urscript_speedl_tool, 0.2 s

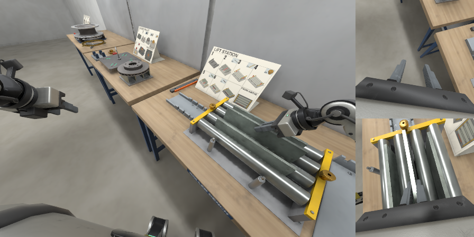R 332 372 307, -37 82 43, 76 0 65, 10. L -386 272 302, -10 84 53, 98 0 19, 46. Base. Head 11 46. Camera 502, 0 72 70, 100 0 0

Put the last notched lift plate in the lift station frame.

speedl(in_tool([-0.028, 0.000, 0.039, 0.00, 0.00, 0.00]), a=5) # right
rq_move(255) # right
speedl(in_tool([0.000, 0.000, 0.000, 0.00, 0.00, 0.00]), a=5) # left
rq_move(148) # left
set_base([0.000, 0.000, 0.00])
set_head([0.00, 0.00])
